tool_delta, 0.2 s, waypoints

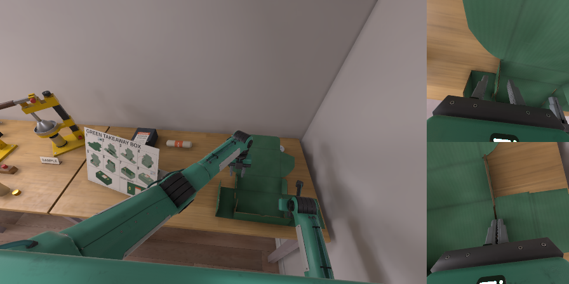R 341 830 343, 5 91 41, 99 -1 -12, 2. L 116 762 474, -3 98 -19, 99 0 -12, 45. Base. Camera 1732, 0 74 67, 100 0 0

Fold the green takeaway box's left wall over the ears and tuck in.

R500500500500500500498 L500500513500500500500 B500500501
